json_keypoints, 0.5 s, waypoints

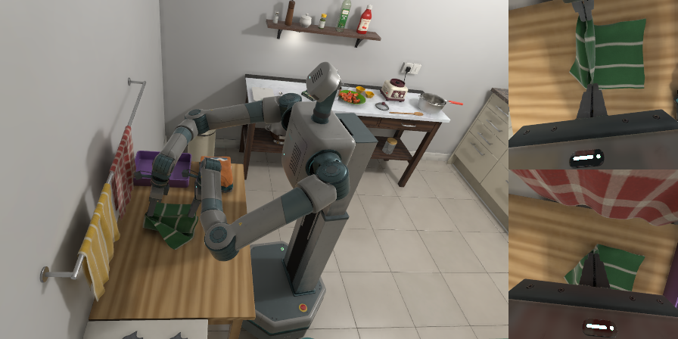R 702 -20 125, 25 5 -97, -11 -99 -8, 2. L 533 5 122, 28 5 -96, -10 -99 -9, 2. Base. Camera 639 980 1238, -26 -72 -65, -96 23 13
{"right": {"points": [672.4, -25.8, 240.9, 703.3, -8.9, 125.6, 701.0, -30.6, 123.9]}, "left": {"points": [499.1, -1.2, 237.2, 532.0, -5.7, 121.3, 534.3, 15.9, 123.2]}, "base": [0.0, 0.0, 0.000]}

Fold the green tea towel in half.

{"right": {"points": [666.6, -67.2, 236.6, 698.0, -45.1, 122.4, 695.7, -66.6, 119.7]}, "left": {"points": [493.3, -43.0, 235.7, 526.2, -43.8, 119.8, 528.5, -22.3, 122.3]}, "base": [0.1, 0.2, 0.000]}
